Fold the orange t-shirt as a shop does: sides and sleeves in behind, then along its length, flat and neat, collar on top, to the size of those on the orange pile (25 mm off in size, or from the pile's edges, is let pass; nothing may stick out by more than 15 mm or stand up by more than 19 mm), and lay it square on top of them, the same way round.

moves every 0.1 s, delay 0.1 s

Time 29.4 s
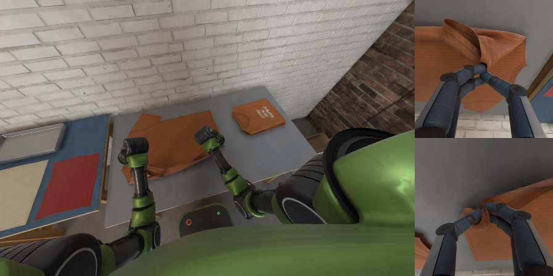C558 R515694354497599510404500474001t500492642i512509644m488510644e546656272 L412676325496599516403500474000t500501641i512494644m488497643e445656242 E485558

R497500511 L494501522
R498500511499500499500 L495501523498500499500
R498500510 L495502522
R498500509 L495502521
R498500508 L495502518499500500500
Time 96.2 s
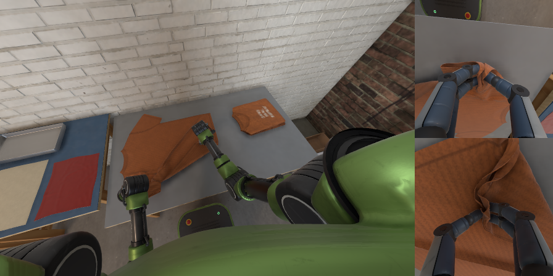C558 R495709378502600495499495400004t500491641i512512643m488512643e537651289 L416692284498600506404499474000t500506642i512492645m488493645e453651202 E485558

Rt500505499i500495499m500495499
Rt500506498i500494499m500495499
Rm500495499
Ri500494499m500495499
Ri500494498m500494498
Rt500507497i500494498
R501500498
hold
Ri500494498
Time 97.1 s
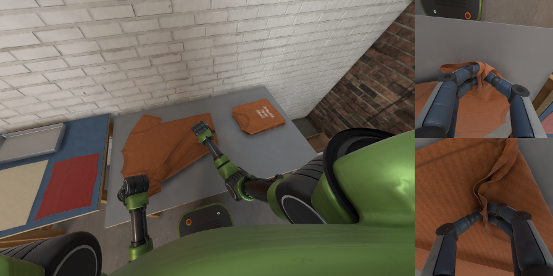C558 R495709378502600495499495400001t500492642i512510644m488509644e537652288 L416692284498600506404499474000t500506642i512492645m488493645e453651202 E485558

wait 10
R502497499 L501500499
R505494499
R509489498501501501500
R513485497501502501500 L501500499
R516481496502503501500 L502500499
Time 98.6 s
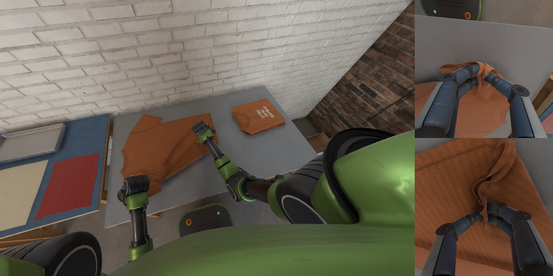C558 R496708377502600495499495400001t500492642i512510645m488509644e538652287 L416692284498600506404499474000t500506642i512492645m488493645e453651202 E485558

R519478494502503501500 L502501499501500500500
R520478493502503501500 L502501499
R521479491502503501500 L502502500
R521480491502504500500
R521482489502504500500 L502502500
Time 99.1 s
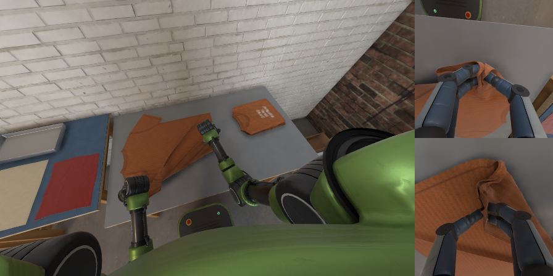C558 R503700375500600498495498400001t500492642i512510645m488509644e542654283 L417693284498600507404500474000t500506642i512492645m488493645e453651202 E485558

R520483488504502501500 L503502499
R520484486506500501500 L503502499
R521485485507499502500m500494498 L503502498
R522485483508498502500 L503502498
R522486481509497502500 L503503498
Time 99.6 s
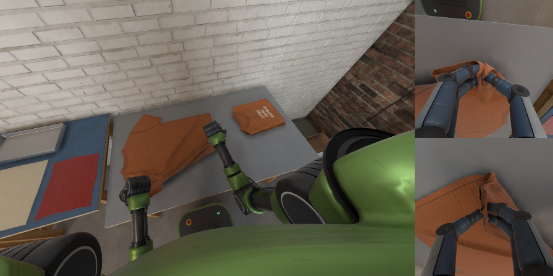C558 R510694371499600504493504400001t500492642i512510645m488509644e547656275 L418694284498600507404500474000t500506642i512491645m488493645e453651201 E485558

R521487478509497502500 L503503498
R521488477509497502500 L503503498500501499500
R521489476509497502500 L503503497
R521491476509497502500 L504504497
R520493475509497502500i500493497 L504504496500500500500
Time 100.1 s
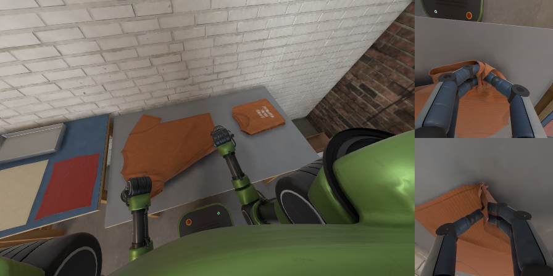C558 R518689363495599515496515401001t500492642i512510645m488509644e554657260 L419695284498600507403500474000t500506642i512491645m488493645e452650201 E485558

R519496475510497502500 L504504497
R518499475510497502500t500508497 L503504497
R518502475511498502500 L504504497
R517505475511498502500i500493498 L504505496499500500500
R517508474511498502500 L504505496
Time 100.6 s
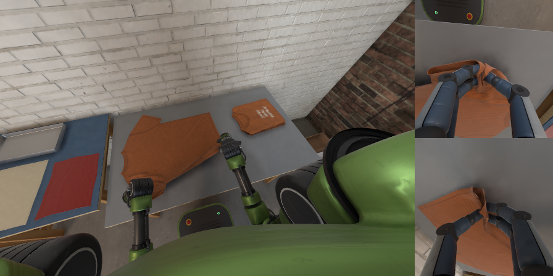C558 R526688355492596528500528404001t500492642i512510645m488509644e560654243 L420697283498600507403500474000t500506642i512491645m488493645e452650199 E485558

R516510474512498502500m500494498 L504506495
R516511474512498502500 L504506494
R515512474512498502500i500492497 L504507494499500500500
R513513474511498502500 L504507494
R512515474511498502500m500494498 L504507494
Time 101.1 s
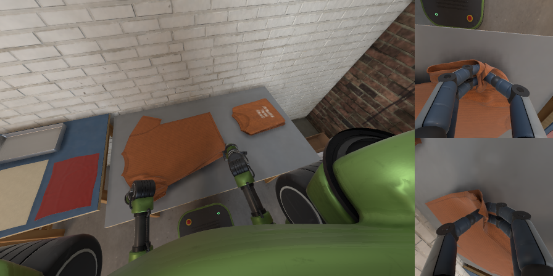C558 R532691345488590542501543410001t500492642i512510645m488509644e565647224 L421699282499600506403500474000t500506642i512491645m488493645e451649198 E485558

R510516476511498501500 L505507493499500499500
R509517477510498501500 L505507492
R507516481509498501500t500509496 L504506493
R505513485507498501500m500494498 L503505494499500500500
R503511488505498501500 L502505495
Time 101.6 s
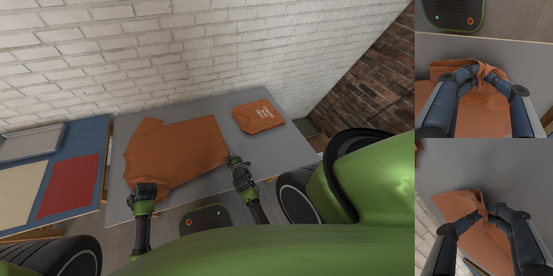C558 R532697329486583554502555417000t500492643i512510645m488508644e565640204 L420702271499600505403501474000t500506642i512491645m488493645e447648188 E485558

R502510490504499501500 L502504496
R502510490504499501500 L502504496
R501508492 L502503497
hold
R500502498
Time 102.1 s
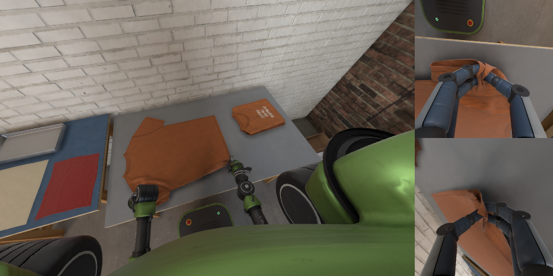C558 R534701325484579559503560420000t500491643i512510645m488508644e565638200 L421704270499600504403500474000t500506642i512491645m488493645e447648186 E485558

hold
hold
hold
hold
hold
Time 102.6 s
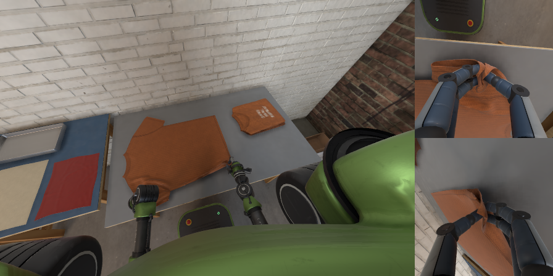C558 R533702325483579559503561420000t500491643i512510645m488508644e565638200 L421704269499600504403500474000t500506642i512491645m488493645e447648186 E485558

hold
hold
R500500501
L500500501
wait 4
L500500501499500500500
L499501502
L499502504
L499504505498500499500
L499505506
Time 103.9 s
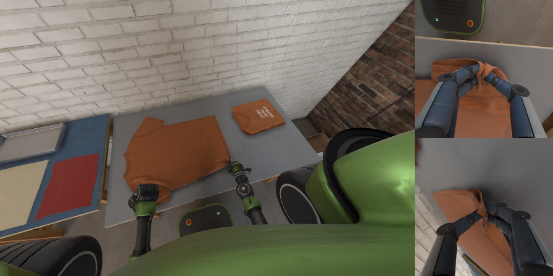C558 R533702325483579559503561420000t500491643i512510645m488508644e565638200 L421705270499600503403500474000t500506642i512492645m488493645e447648187 E485558

L499505506498500499500
L499506505498500500500
L499506505498500500500
L499507503498500500500
L500507503
